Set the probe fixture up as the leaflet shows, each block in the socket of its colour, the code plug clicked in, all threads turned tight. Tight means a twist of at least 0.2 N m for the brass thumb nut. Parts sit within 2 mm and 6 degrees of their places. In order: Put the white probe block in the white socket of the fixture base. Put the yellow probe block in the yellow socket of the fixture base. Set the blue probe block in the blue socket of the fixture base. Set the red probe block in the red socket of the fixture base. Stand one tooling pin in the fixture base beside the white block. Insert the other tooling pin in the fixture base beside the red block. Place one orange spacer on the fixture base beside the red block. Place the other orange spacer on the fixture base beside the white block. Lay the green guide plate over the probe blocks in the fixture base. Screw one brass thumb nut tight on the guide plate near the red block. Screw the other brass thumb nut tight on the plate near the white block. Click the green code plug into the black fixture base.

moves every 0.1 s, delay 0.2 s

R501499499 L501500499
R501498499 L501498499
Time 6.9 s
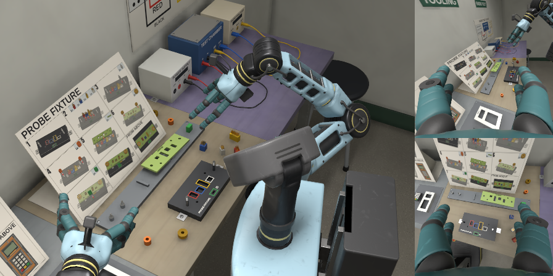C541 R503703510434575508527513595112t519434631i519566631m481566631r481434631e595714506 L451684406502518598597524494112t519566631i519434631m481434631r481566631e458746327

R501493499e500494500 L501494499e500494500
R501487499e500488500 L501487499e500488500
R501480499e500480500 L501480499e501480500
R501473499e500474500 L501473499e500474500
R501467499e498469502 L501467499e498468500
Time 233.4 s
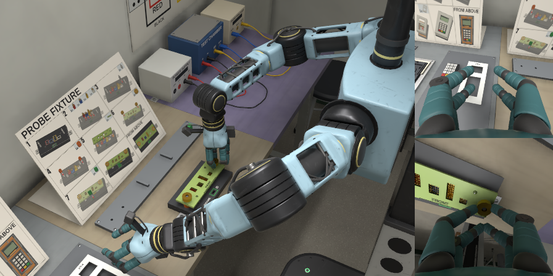C541 R513753510513599497524500597019t518483630i519518631m481505627r481495626e564690560 L451741427423558528534500594032t519524631i519476631m481476631r481524631e526646383

Rt501521491i499467483
Ri498467483
Ri498467483
Ri498467483
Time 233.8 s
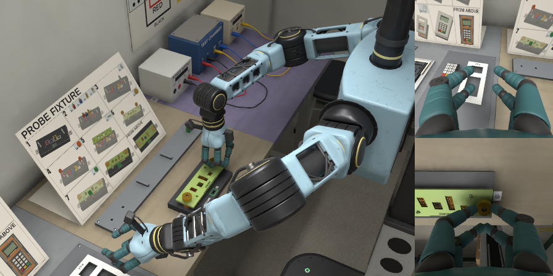C541 R512753509512599494549500587019t518483630i519518631m481505627r481495626e565690561 L451741427423558528534500594032t519524631i519476631m481476631r481524631e526646383

Rt500511496i499482493m500491495r500509495
Rt499500500i500499500m500499500r500499500
R501498501t500498500i500502500m500502500r500498500
R501497501t500496500i500504500m500504500r500496500
R502497502500488500500t501494500i500506500m500511502r500491502
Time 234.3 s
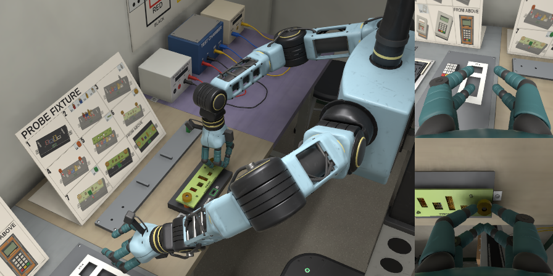C541 R512753509512599494549500587020t518483631i519519631m481506627r481494627e565690561 L451741427423558528534500594032t519524631i519476631m481476631r481524631e526646383

R503498505500466500500t500493500i500505499m500513503r500488503
R503499507500445500500t500497500i500502499m500513503r500488503
R502499509500433500500m500509502r500491502
R500499510500428500500i500499500m500506501e495489495
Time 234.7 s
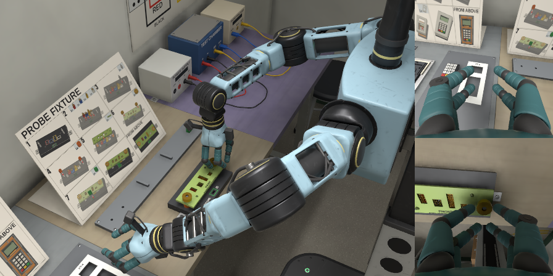C541 R512752510513599496530500595033t519476631i519525631m481516629r481484629e564689560 L451741427423558528534500594032t519524631i519476631m481476631r481524631e526646383

R498499510500427500500r500496501e495488496
R497499509500426500500m500502501e496488498
R495499508500426500500e497489499
R494500506500426500500e497489500
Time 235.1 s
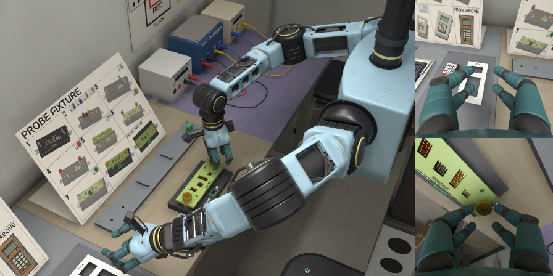C541 R512752513512599507453500588032t518476631i519524631m481523630r481477630e563686559 L451741427423558528534500594032t519524631i519476631m481476631r481524631e526646383

R492499505501426500500
R492500503501426500500
R492499501501426500500
R492499499500427500500
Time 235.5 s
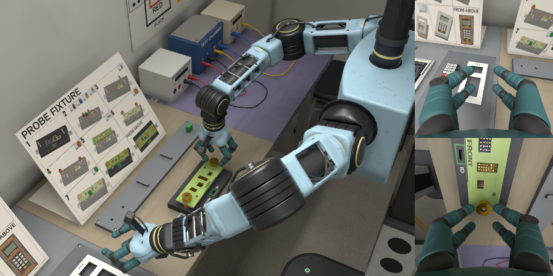C541 R510752515504599513406500535032t518476631i519524631m481524631r481476631e562683560 L451741427423558528534500594032t519524631i519476631m481476631r481524631e526646383

R492499497500427500500e501493506
R493499495500426500500e501493506
R495499493500426500500e501493506
R496499492500426500500e502494507
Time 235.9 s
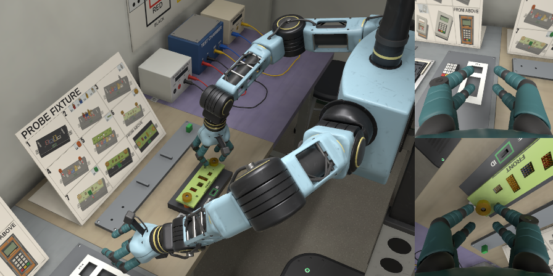C541 R506752515493599512411500455032t518476631i519524631m481524631r481476631e563682562 L451741427423558528534500594032t519524631i519476631m481476631r481524631e526646383

R498500492500426500500
R500499491500426500500
R502499491500426501500
R504499491500426501500
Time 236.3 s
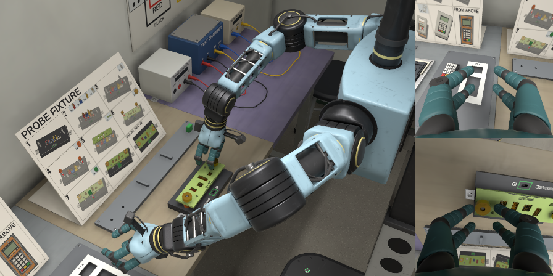C541 R504752512487599503474500404032t518476631i519524631m481524631r481476631e563679564 L451741427423558528534500594032t519524631i519476631m481476631r481524631e526646383

R506499492500426501500e501501502
R507499492500426500500e500500499
R509500494500426500500e499499498
R510500496500426500500
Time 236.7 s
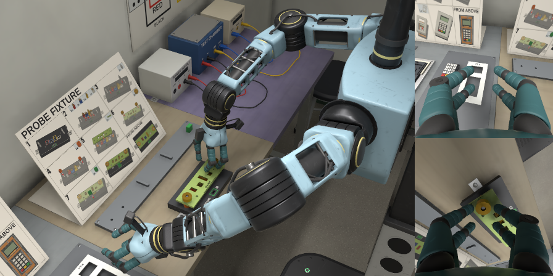C541 R505752508489599491562500421032t518476631i519524631m481524631r481476631e564680566 L451741427423558528534500594032t519524631i519476631m481476631r481524631e526646383

R511499498500426500500
R511499500500426500500
R511499501499426500500
R509499502499439500500e497501492
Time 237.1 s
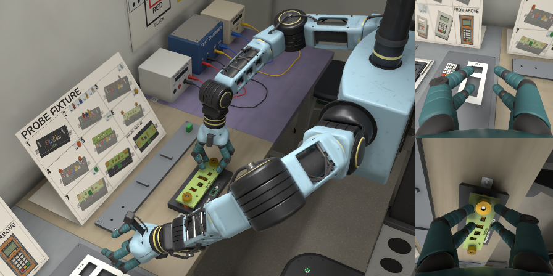C541 R508752507499599487600500492032t518476631i519524631m481524631r481476631e564681565 L451741427423558527534500594032t519524631i519476631m481476631r481524631e526646383

R506499501499461500500e498499494
R504500501500481501500e498499496
Re499500498
hold
